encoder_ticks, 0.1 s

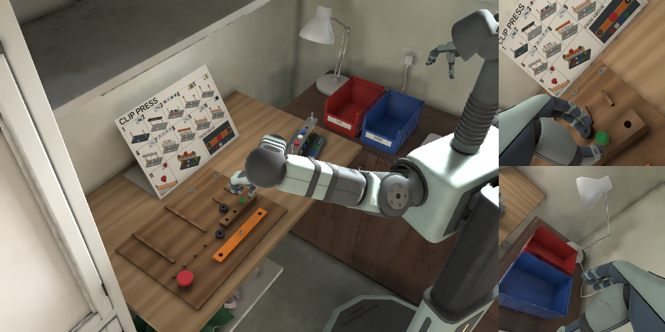R joints 171 67 44 117 79 -12 -45, 428 -349 317, 0 0 -100, 100 0 0, 81, tips 13 -10 103, 18 89 104, 3 90 105, -11 90 102. L joints 142 60 19 124 54 29 -7, 444 387 83, 0 -1 -100, -84 -54 1, 27, tips 13 -19 105, 20 -59 105, 5 -59 106, -8 -34 55. Torso joints 753. Base. Camera -394 822 1091, 64 -35 -69, -48 -88 0
3992,2811,2551,3379,2947,1912,1531,81,13,-10,103,18,89,104,3,90,105,-11,90,102,3664,2730,2269,3454,2663,2376,1964,27,13,-19,105,20,-59,105,5,-59,106,-8,-34,55,753,0,0,2048

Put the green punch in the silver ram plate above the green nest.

3994,2811,2552,3381,2949,1911,1531,81,13,-10,103,18,89,104,3,90,105,-11,90,102,3635,2742,2285,3450,2660,2396,1957,27,13,-19,105,20,-58,105,5,-59,106,-8,-34,55,753,0,0,2048
